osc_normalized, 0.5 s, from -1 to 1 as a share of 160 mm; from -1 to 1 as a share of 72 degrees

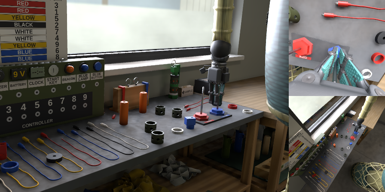R 525 -546 66, 0 -1 -100, -24 -97 1, 7. Base. Camera 5 784 423, 54 -80 -24, -82 -57 5

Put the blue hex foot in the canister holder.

[0.000, 0.000, -0.065, 0.000, 0.000, 0.000, 1.00, 0.000, 0.000, 0.000]
